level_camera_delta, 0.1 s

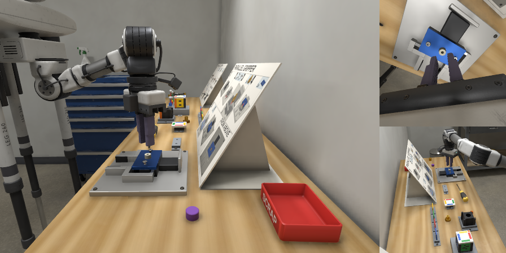R -109 177 500, 0 100 -1, 68 -1 -73, 20. Base. Camera 1065, 0 28 96, 100 1 0

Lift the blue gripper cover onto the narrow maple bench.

R498501499508509491540
